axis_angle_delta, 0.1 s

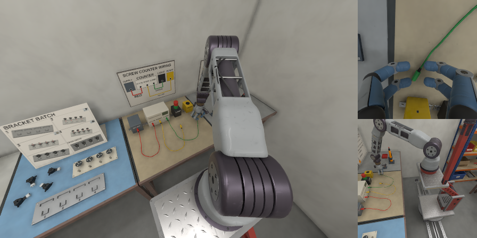R 716 -292 24, 0 0 -100, -19 98 0, 25, tips 19 -20 131, 18 20 131, -18 20 131, -18 -20 131. Base. Head -27 49. Camera 188 155 772, 59 -30 -75, -45 -89 0

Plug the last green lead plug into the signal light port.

position: 0.1 0.4 -0.8; rotation: 0.00 0.00 -1.00 10.0; gripper: 2.5; thumb: 0.0 0.0 -0.1; index: 0.0 0.1 0.0; middle: 0.0 0.0 0.0; ring: 0.0 0.0 0.0
base: 0.0 0.0 0.0
